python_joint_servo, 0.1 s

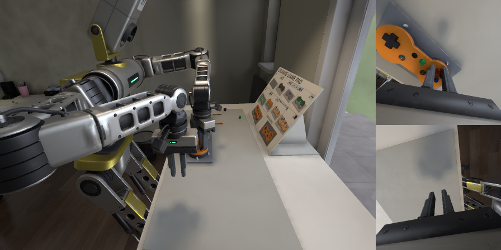R joints 112 79 -110 138 -86 88 -31, 292 -277 122, 0 0 -100, -100 1 0, 17. L joints 96 9 -107 102 -87 73 -59, 356 -28 56, 0 0 -100, 49 -87 0, 17. Torso joints 385. Base. Camera 375 -712 470, -10 90 -43, 99 8 -7
right.servo_j([1.947, 1.379, -1.920, 2.404, -1.509, 1.532, -0.549])
right.gripper.move(0.017)
left.servo_j([1.684, 0.154, -1.863, 1.784, -1.515, 1.277, -1.026])
left.gripper.move(0.017)
torso.move(0.385)
base.move(0.000, 0.000, 0.000)

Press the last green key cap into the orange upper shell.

left.servo_j([1.695, 0.158, -1.852, 1.790, -1.503, 1.288, -1.027])
left.gripper.move(0.025)
